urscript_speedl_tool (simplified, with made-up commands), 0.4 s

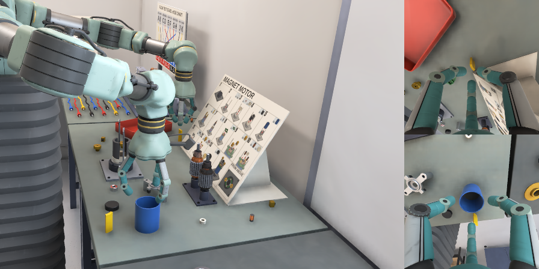R -87 474 862, 0 100 0, -32 0 -95, 70, tips 0 -43 147, 37 21 147, -37 22 147. L -38 491 1418, 0 100 0, 86 0 50, 24, tips 0 20 147, 17 -10 146, -17 -10 147. Base. Camera 1378, 3 36 93, 100 -8 0

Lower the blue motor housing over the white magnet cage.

right: speedl(in_tool([0.000, -0.001, 0.014, 0.00, 0.00, 0.00]), a=5)
right: rq_move(130)
right: set_thumb([0.000, 0.000, 0.000])
right: set_index([0.000, 0.000, 0.000])
right: set_middle([0.000, 0.000, 0.000])
left: speedl(in_tool([0.000, 0.000, 0.000, 0.00, 0.00, 0.00]), a=5)
left: rq_move(212)
left: set_thumb([0.000, 0.000, 0.000])
left: set_index([0.000, 0.000, 0.000])
left: set_middle([0.000, 0.000, 0.000])
set_base([0.000, 0.000, 0.000])
